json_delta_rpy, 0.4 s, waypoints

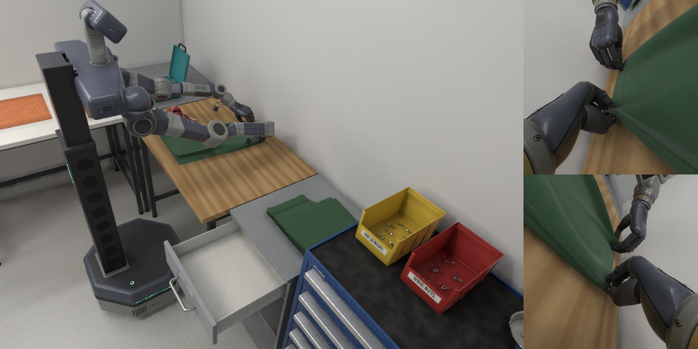R 734 -91 817, 45 14 -88, 6 98 19, 0, tips 15 49 120, 22 59 126, 5 49 122, -13 50 122, -28 52 109. L 728 64 816, 31 -14 -94, -42 87 -27, 0, tips 16 -45 120, 21 -59 124, 4 -60 124, -12 -59 122, -28 -61 110. Base. Camera -215 -1338 1857, 47 61 -63, 83 -56 8

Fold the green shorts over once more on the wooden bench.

{"right": {"position": {"x": 0.4, "y": 0.0, "z": -1.6}, "rotation": {"roll": -0.1, "pitch": 0.0, "yaw": 0.0}, "thumb": {"thumb_x": 5.1, "thumb_y": 27.2, "thumb_z": -17.1}, "index": {"index_x": -2.3, "index_y": -26.8, "index_z": -12.1}, "middle": {"middle_x": -0.3, "middle_y": -3.0, "middle_z": -1.7}, "ring": {"ring_x": 0.0, "ring_y": 0.3, "ring_z": 0.0}, "little": {"little_x": 0.1, "little_y": 0.4, "little_z": 0.0}}, "left": {"position": {"x": 1.9, "y": -2.9, "z": -2.5}, "rotation": {"roll": -1.1, "pitch": -0.2, "yaw": 0.0}, "thumb": {"thumb_x": 3.6, "thumb_y": -27.0, "thumb_z": -15.3}, "index": {"index_x": -1.1, "index_y": 18.3, "index_z": -7.3}, "middle": {"middle_x": 0.7, "middle_y": 9.2, "middle_z": -3.2}, "ring": {"ring_x": 0.0, "ring_y": 3.0, "ring_z": 0.0}, "little": {"little_x": 0.0, "little_y": 2.9, "little_z": 0.0}}}
